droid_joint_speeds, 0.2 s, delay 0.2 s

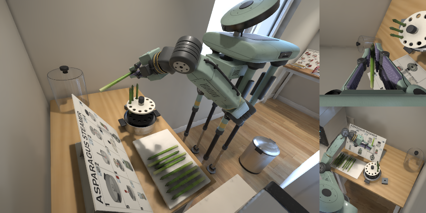R joints -66 101 56 78 -142 -86 -62, 737 53 1197, 22 -83 -50, -39 40 -83, 10. Torso joints 605. Base. Camera 925 543 1423, -45 -67 -59, -87 47 12

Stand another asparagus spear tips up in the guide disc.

[0.01, -0.44, -0.16, 0.44, 0.01, 0.53, -1.80, 0.94, -0.003, 0.000, 0.000, 0.00]
